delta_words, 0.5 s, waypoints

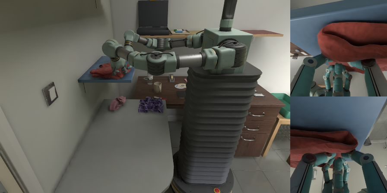R -139 376 1117, -11 79 -61, 79 -30 -53, 14, tips 0 -15 147, 13 8 146, -13 7 146. L -159 382 1050, 12 79 60, -93 30 -22, 14, tips 0 15 146, 13 -8 146, -13 -8 146. Base. Camera 1543, -1 48 88, 100 2 0

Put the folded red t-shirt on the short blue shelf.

R down 4 open 1t500500500i502500501m500500500 L right 1 down 4 tipaway 0 open 1t500501500i502501501m500499500 B500500500
